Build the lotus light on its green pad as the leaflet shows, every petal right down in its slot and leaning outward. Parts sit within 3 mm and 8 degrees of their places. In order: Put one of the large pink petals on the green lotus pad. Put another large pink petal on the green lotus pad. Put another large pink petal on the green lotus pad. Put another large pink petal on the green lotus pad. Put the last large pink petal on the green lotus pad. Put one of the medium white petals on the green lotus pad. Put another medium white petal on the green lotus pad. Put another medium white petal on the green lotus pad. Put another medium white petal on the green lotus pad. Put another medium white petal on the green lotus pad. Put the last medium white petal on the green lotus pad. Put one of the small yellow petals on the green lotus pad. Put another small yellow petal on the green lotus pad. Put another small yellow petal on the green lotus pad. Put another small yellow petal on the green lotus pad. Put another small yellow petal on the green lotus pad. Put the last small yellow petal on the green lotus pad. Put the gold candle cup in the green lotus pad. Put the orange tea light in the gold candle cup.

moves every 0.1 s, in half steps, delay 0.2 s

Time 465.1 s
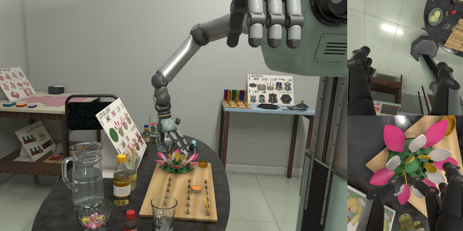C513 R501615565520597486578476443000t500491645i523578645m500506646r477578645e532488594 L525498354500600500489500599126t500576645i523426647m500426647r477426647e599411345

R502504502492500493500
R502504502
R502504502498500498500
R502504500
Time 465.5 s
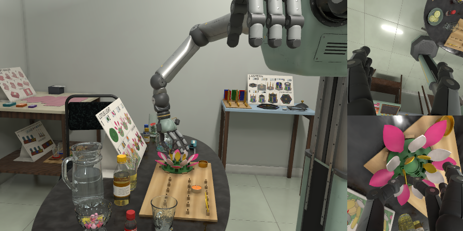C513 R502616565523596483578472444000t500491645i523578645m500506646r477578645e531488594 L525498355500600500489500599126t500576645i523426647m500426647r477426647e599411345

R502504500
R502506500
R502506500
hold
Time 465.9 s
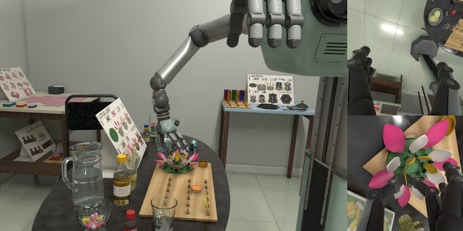C513 R502617565523596482578471444000t500491645i523578645m500506646r477578645e531489593 L525498355500600500489500599126t500576645i523426647m500426647r477426647e599411345

hold
R502498500
hold
hold
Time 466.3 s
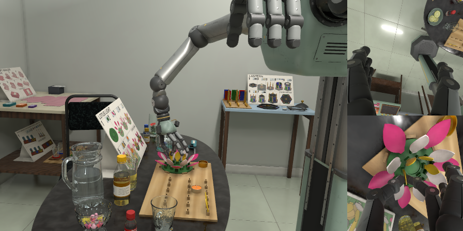C513 R502618565523596482578471444000t500491645i523578645m500506646r477578645e531490593 L525498355500600500489500599126t500576645i523426647m500426647r477426647e599411345

R502502500
R502506500
R502510498
R502508498
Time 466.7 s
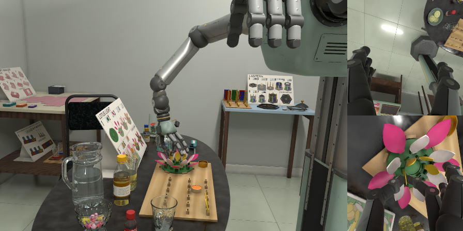C513 R502619565523596482578471444000t500491645i523578645m500506646r477578645e531490593 L525498355500600500489500599126t500576645i523426647m500426647r477426647e599411345

R502504500
hold
hold
Rt500504499m500492497
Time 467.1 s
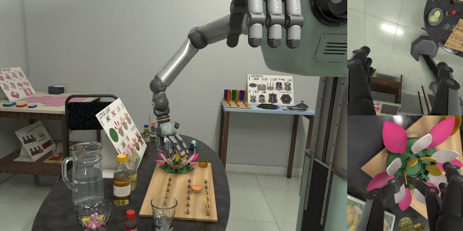C513 R502620565523596482578471444000t500491644i523578645m500506646r477578645e530491592 L525498354500600500489500599126t500576645i523426647m500426647r477426647e599411345

Rt500501500m500497499
Rt500499500m500501500
hold
Rt500499500m500501500
Rt500499500
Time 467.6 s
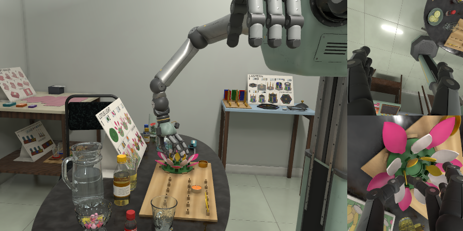C513 R502620565523596482578471444000t500490645i523578645m500507647r477578645e530491592 L525498354500600500489500599126t500576645i523426647m500426647r477426647e599411345

Rt500497500m500503500
Rt500492499i500508496m500508499r500508496
Rt500492500i500516491m500509500r500514492
Rt500494500i500517490m500507500r500514492
Ri500516490r500513491
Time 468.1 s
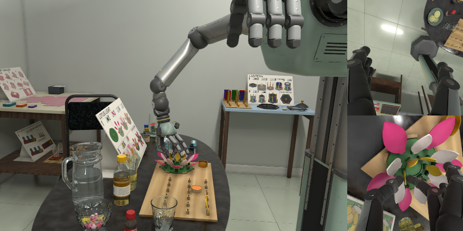C513 R502620565523596482578471444008t500486645i523581644m500511646r477581643e530491592 L525498355500600500489500599126t500576645i523426647m500426647r477426647e599411345

Ri500511492m500501500r500511492
Ri500507494r500509493
Ri500504496
R502496500r500504497
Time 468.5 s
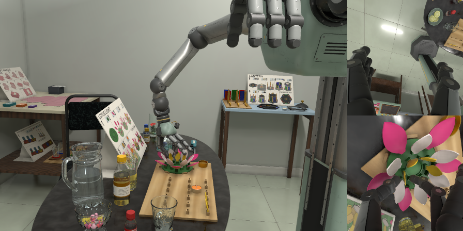C513 R502620565523596482578471444017t500482645i523599632m500517647r477597633e530491592 L525498354500600500489500599126t500576645i523426647m500426647r477426647e599411345

R500490500
R498480502i500501499
R498468500
R499456496
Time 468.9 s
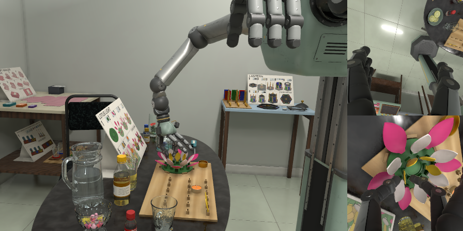C513 R501619565523596482578471444017t500482645i523602629m500517647r477602629e530491592 L525498355500600500489500599126t500576645i523426647m500426647r477426647e599411345

R507452476500496500500
R516456450500490502500
R525472417502486502500
R534486393502482502500e471498480
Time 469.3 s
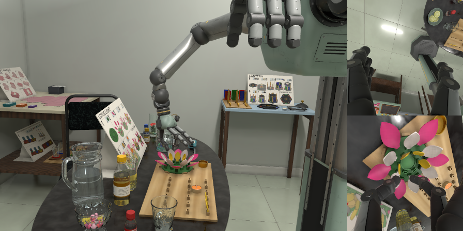C513 R502610562523596483579471446017t500482645i523602629m500517647r477602629e533486595 L525498355500600500489500599126t500576645i523426647m500426647r477426647e599411345

R540494379500480500500
R540496371500478500500
R544498368500478500500
R544500368500478502500
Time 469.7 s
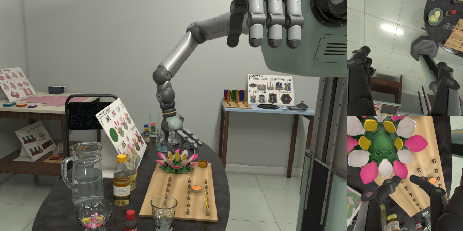C513 R509607538524596487586473457017t500482645i523602629m500517647r477602629e528486591 L525498354500600500489500599126t500576645i523426647m500426647r477426647e599411345

R542500370500478502500e435528414
R542498370500476500500e433528398
R544500368500476500500e439532386
R542502372500478500500e448532382
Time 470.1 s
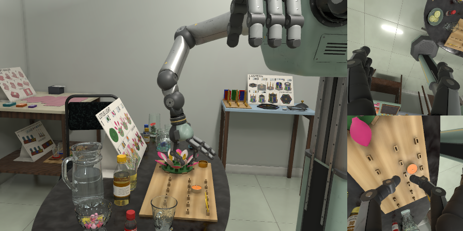C513 R518607510525597492592474472017t500482645i523602629m500517647r477602629e515492576 L525498354500600500489501599126t500576645i523426647m500426647r477426647e599411345

R539510387500482500500
R532520409500486500500
R524526440500490498500
R514524468500494500500
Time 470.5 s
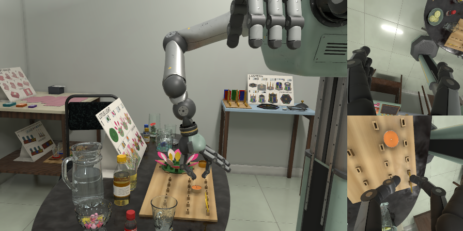C513 R527609483526597497596474487017t500482645i523602629m500517647r477602629e503499552 L525498354500600500489500599126t500576645i523426647m500426647r477426647e599411345

R510518488
R504510499
hold
hold
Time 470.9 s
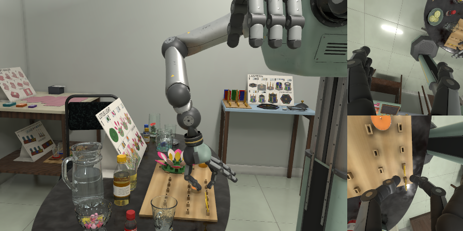C513 R530614476526596498596474490017t500482645i523602629m500517647r477602629e502505540 L525498354500600500489500599126t500576645i523426647m500426647r477426647e599411345

hold
hold
hold
hold
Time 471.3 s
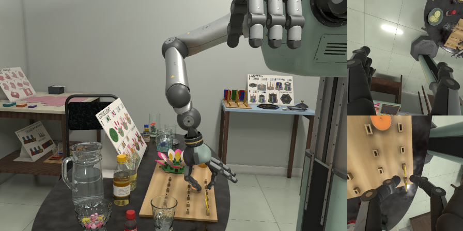C513 R530614476526596498596474490017t500482645i523602629m500517647r477602629e503505540 L525498354500600500489500599126t500576645i523426647m500426647r477426647e599411345

R501500504
hold
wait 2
R507512503
R511526502500498500500
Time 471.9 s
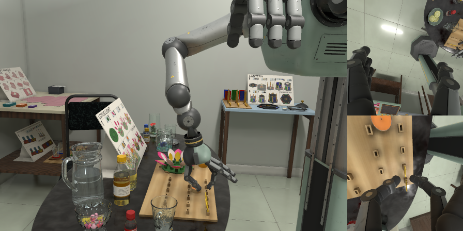C513 R529614477526596498596474490017t500482645i523602629m500517647r477602629e503505541 L525498354500600500489500599126t500576645i523426647m500426647r477426647e599411345

R511528502
R506524501
R504518501
R504510501
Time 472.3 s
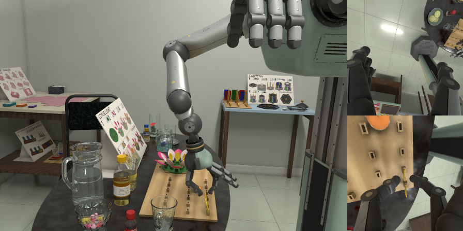C513 R531619477526596498596473491017t500482645i523602629m500517647r477602629e504508539 L525498354500600500489500599126t500576645i523426647m500426647r477426647e599411345

hold
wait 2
Rt500503500m500496500
Rt500505500m500495500
Rm500495500
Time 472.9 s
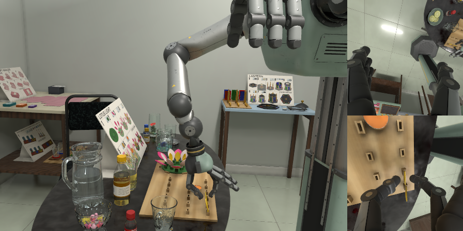C513 R531621477526596498596474491017t500482645i523602629m500516647r477602629e504510539 L525498354500600500489500599126t500576645i523426647m500426647r477426647e599411345

Rt500505500m500495500
Rt500505500m500495500
Rt500505500m500495500
Rt500505500m500495500
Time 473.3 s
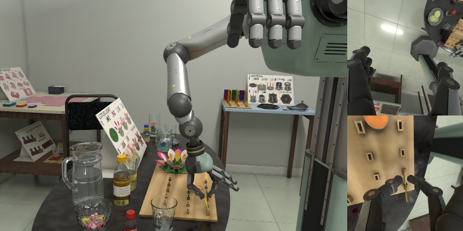C513 R531621477526596498596474491007t500487645i523602629m500511647r477602629e504510539 L525498354500600500489500599126t500576645i523426647m500426647r477426647e599411345

Rt500505500m500495500
Rt500501500m500498499
Rt500503498i500499501m500493496r500498502
Rt500505497i500496503m500490495r500494505
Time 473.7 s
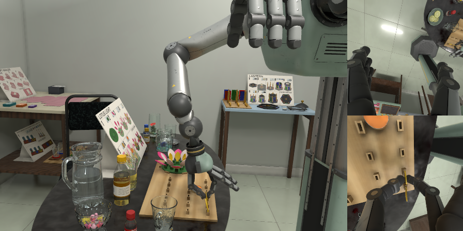C513 R531621477526596498596474491000t500491645i523602629m500507647r477602629e504510539 L525498354500600500489500599126t500576645i523426647m500426647r477426647e599411345

Ri500494505
Rt500506497i500494505r500494505
R502496502i500494505m500491496r500494505
R502490502i500494505r500494505
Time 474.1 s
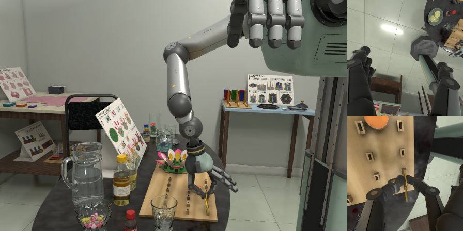C513 R531621477526596498596474491000t500491644i523598632m500506646r477597634e504510539 L525498354500600500489500599126t500576645i523426647m500426647r477426647e599411345

R500482502i500493504r500493505
R500478502i500493504
R500470510i500493504
R494462522498498500500i500494504r500498501
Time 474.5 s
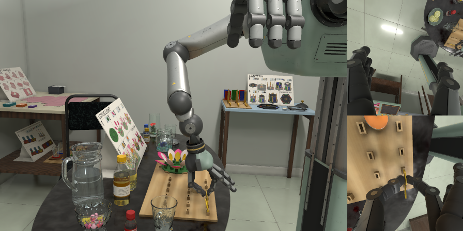C513 R531619477526596498596474491000t500491644i523591638m500506646r477591639e504509539 L525498354500600500489500599126t500576645i523426647m500426647r477426647e599411345

R486454542498492500500i500495503r500497502
R476452569500486500500i500494503e495448554
R467462593500482502500i500494503r500497502e503444571
R458478611500480502500i500495503r500499500e514448583
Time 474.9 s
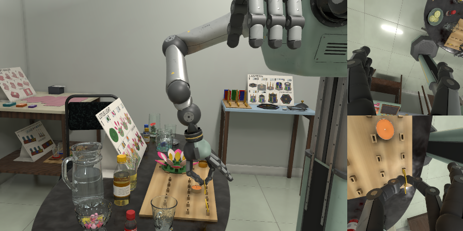C513 R529610483526597498596474495000t500491644i523584642m500506646r477587641e503503545 L525498354500600500489500599126t500576645i523426647m500426647r477426647e599411345

R455490624500478502500
R453496626500478502500
R454498628500476500500i500498501r500497501
R453498626500476500500r500495502
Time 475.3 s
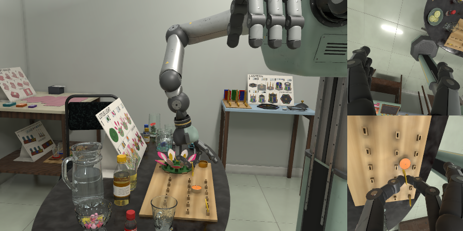C513 R519606507524597502596476510000t500491644i523579645m500506646r477585642e506492562 L525498354500600500489500599126t500576645i523426647m500426647r477426647e599411345

R453500624500476502500e542482563
R453504626500476502500r500495502e542492554
R459514613502478502500e535500540
R463528596502482502500e525514523
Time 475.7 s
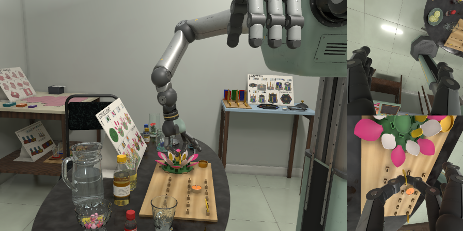C513 R509606535523597506593476527000t500491644i523578645m500506646r477581643e515486579 L525498354500600500489500599126t500576645i523426647m500426647r477426647e599411345

R476534569500486500500
R485530544500492500500
R492522522502496502500
R499514506
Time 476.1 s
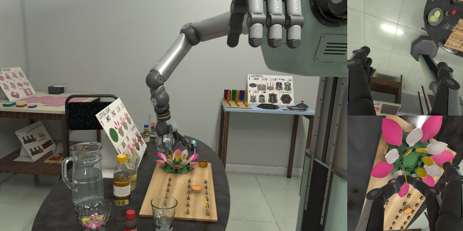C513 R501612554522597508589476539000t500491644i523578645m500506646r477578644e521488585 L525498355500600500489500599126t500576645i523426647m500426647r477426647e599411345

R502506500
hold
hold
hold
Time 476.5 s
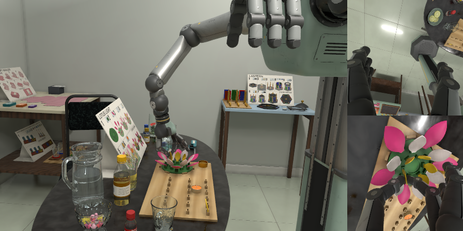C513 R501615556522597509589476539000t500491644i523578645m500506646r477578645e521490584 L525498354500600500489500599126t500576645i523426647m500426647r477426647e599411345

hold
hold
R502500498
hold
R502498500
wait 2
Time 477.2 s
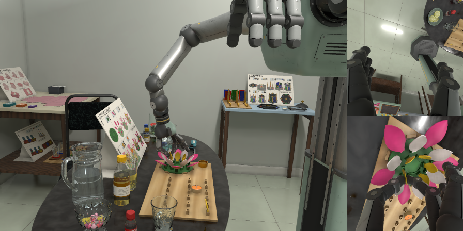C513 R501615555522597510589476539000t500491644i523578645m500506646r477578644e520490584 L525498354500600500489500599126t500576645i523426647m500426647r477426647e599411345

R502502500503500493500
R502506500505500487500
R500506498
R500504500502498498500
R502504502
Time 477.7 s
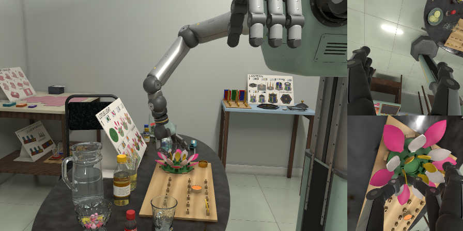C513 R501616556526596511588471539000t500491644i523578645m500506646r477578645e518491581 L525498355500600500489500599126t500576645i523426647m500426647r477426647e599411345

R504504501500500500500
R502504500
R502506500
hold
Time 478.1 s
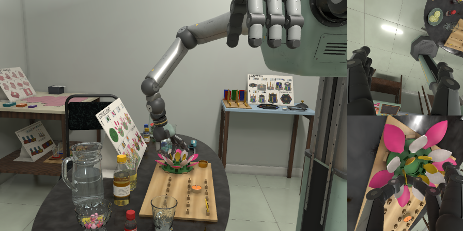C513 R501617556528595512587470539000t500491644i523578645m500506646r477578645e517492579 L525498354500600500489500599126t500576645i523426647m500426647r477426647e599411345

hold
hold
hold
hold
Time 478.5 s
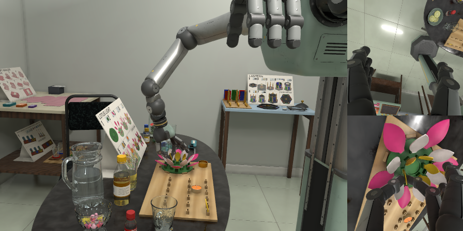C513 R501618555528595512587470539000t500491644i523578645m500506646r477578645e517493579 L525498354500600500489500599126t500576645i523426647m500426647r477426647e599411345

R500504500
R500508500
R502508502
R502508502
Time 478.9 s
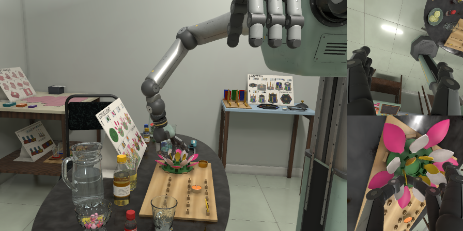C513 R501619556528595512587470539000t500491644i523578645m500506646r477578645e517493579 L525498354500600500489500599126t500576645i523426647m500426647r477426647e599411345

hold
hold
hold
Rt500503499m500495498
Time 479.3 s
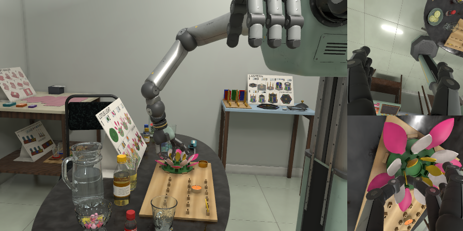C513 R501620556528595512587470539000t500491644i523578645m500506646r477578645e517494578 L525498354500600500489500599126t500576645i523426647m500426647r477426647e599411345

Rt500499500m500499500
Rm500501500
Rt500499500
Rt500499500m500501500
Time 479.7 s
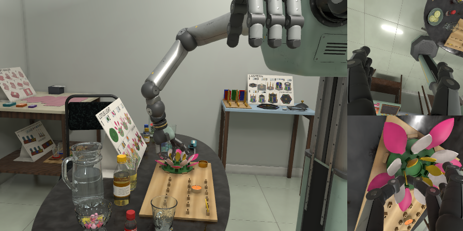C513 R501620556528595512587470539000t500491644i523578645m500507647r477578645e517494578 L525498354500600500489500599126t500576645i523426647m500426647r477426647e599411345

Rt500499500m500501500
Rt500495500i500502499m500505500r500502499
Rt500492500i500513493m500509500r500512494
Ri500514492m500508500r500517491
Rt500495500i500514492m500505500r500514492
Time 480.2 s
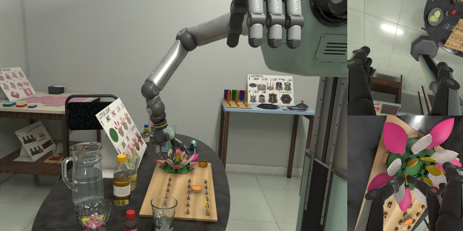C513 R501620556528595512587470539002t500489645i523578645m500509647r477578644e517494578 L525498354500600500489500599126t500576645i523426647m500426647r477426647e599411345

Ri500513491r500512491
Ri500511492r500508494
Ri500509493r500508494
hold
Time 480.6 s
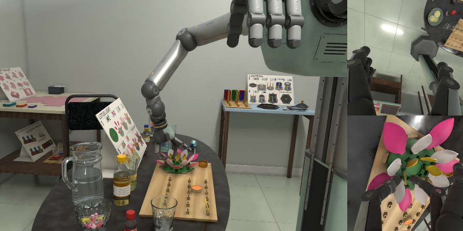C513 R501620556528595512587470539016t500482645i523594636m500516647r477595636e517494578 L525498354500600500489500599126t500576645i523426647m500426647r477426647e599411345

R500494500
R500484498r500501499
R500470490
R503456477500504500500
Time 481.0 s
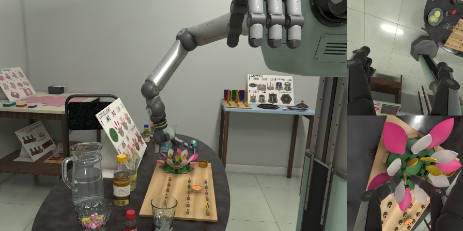C513 R501620556528595512587470539017t500482645i523602629m500516647r477601631e517494578 L525498354500600500489500599126t500576645i523426647m500426647r477426647e599411345

R512448452500508500500
R524446419500512502500
R534456393500518502500e481492479
R539474375500520502500e471506461
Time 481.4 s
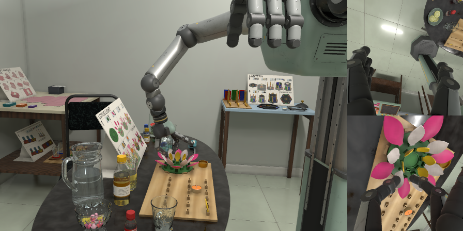C513 R501611550528595511588470537017t500482645i523603629m500516647r477601631e517490580 L525498355500600500489500599126t500576645i523426647m500426647r477426647e599411345

R543488366498522502500e466520446
R547496363498524502500e464526434
R545498364498524502500e466534425
R545500364498522500500e468538419
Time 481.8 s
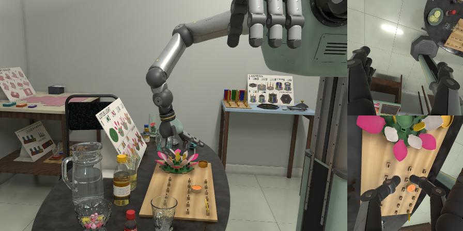C513 R509605524527596508593472523017t500482645i523603629m500516647r477601631e511491572 L525498354500600500489500599126t500576645i523426647m500426647r477426647e599411345

R545500364498522500500
R545500364498524500500
R542510372498522500500
R538524388498518500500
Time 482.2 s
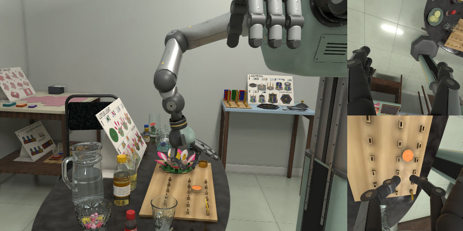C513 R519605494527596503596473507017t500482645i523603629m500516647r477601631e504498555 L525498354500600500489500599126t500576645i523426647m500426647r477426647e599411345

R531534414498516500500
R521534446498510502500
R515526474
R509516492500502500500
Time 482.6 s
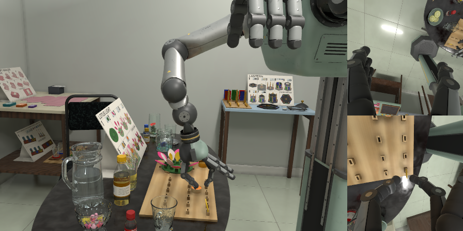C513 R527610468527596498596473493017t500482645i523603629m500516647r477601631e503508536 L525498354500600500489500599126t500576645i523426647m500426647r477426647e599411345

R502508502
hold
hold
hold
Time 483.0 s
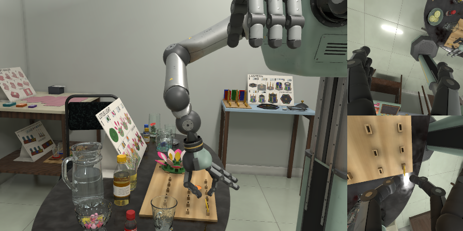C513 R529614465527596498596473491017t500482645i523603629m500516647r477601631e504511532 L525498354500600500489500599126t500576645i523426647m500426647r477426647e599411345

hold
hold
R501498504
hold
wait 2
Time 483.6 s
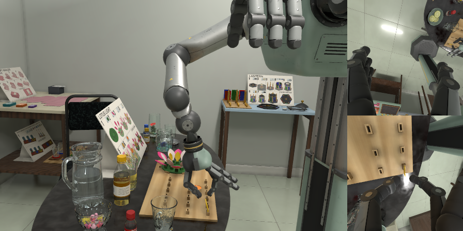C513 R529614465527596498596473491017t500482645i523603629m500516647r477601631e504511532 L525498354500600500489500599126t500576645i523426647m500426647r477426647e599411345

R507512503
R511526502
R511530502
R509524502
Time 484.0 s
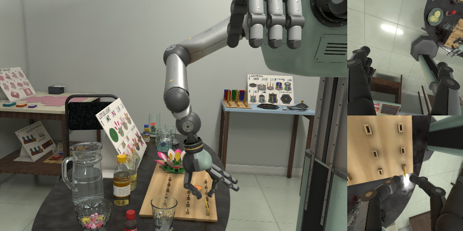C513 R529616465527596498596473491017t500482645i523603629m500516647r477601631e504512532 L525498354500600500489500599126t500576645i523426647m500426647r477426647e599411345

R504516501
R502510502
hold
hold
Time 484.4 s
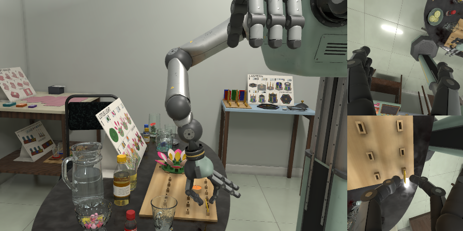C513 R530621465527596498596473491017t500482645i523603629m500516647r477601631e506515531 L525498354500600500489500599126t500576645i523426647m500426647r477426647e599411345

hold
Rt500503500m500496500
Rt500504500m500495500
Rm500495500
Rt500504501m500495500
Rt500504501m500495500
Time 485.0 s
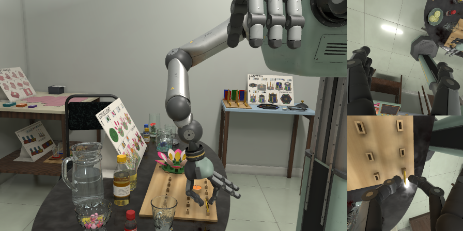C513 R530621465527596498596473491012t500484645i523603629m500513647r477601631e506515531 L525498354500600500489500599126t500576645i523426647m500426647r477426647e599411345

Rt500504500m500495500
Rt500506500m500494500
Rt500506500
hold
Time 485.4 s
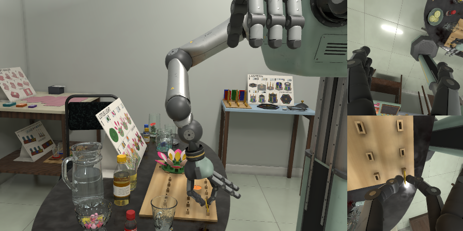C513 R530621465527596498596473491002t500488645i523603629m500508647r477601631e506515531 L525498354500600500489500599126t500576645i523426647m500426647r477426647e599411345

Rt500502498m500495497r500501499
Rt500504497i500497502m500489495r500499501
Rt500505497i500493506m500488494r500495504
Rt500507497r500492506
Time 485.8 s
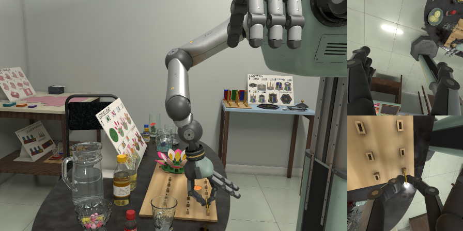C513 R530621465527596498596473491000t500490645i523603629m500506647r477601631e506515531 L525498354500600500489500599126t500576645i523426647m500426647r477426647e599411345

R502496502i500494505r500492506
R502490502i500494505r500493505
R500484502i500494505r500493504e492486502
R500478502i500494504r500493504
